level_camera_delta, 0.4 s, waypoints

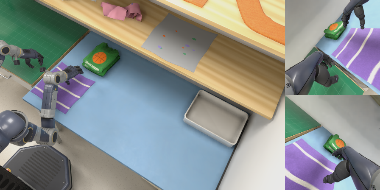R -350 1330 912, 7 98 16, 48 -17 86, 81, tips 15 2 126, 21 96 126, 4 99 125, -12 97 122, -28 97 106. L -581 1325 992, 3 100 -2, -84 2 -54, 34, tips 15 -23 124, 21 -72 125, 4 -73 126, -13 -72 122, -28 -75 109. Base. Camera 2224, 5 86 52, 100 -6 0

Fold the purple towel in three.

R528511511496496505491t499502499i500493499m500491500r500491500l500494503 L561512521499487498501t500501500i500501500m500501500r500500500l500500500 B500500500
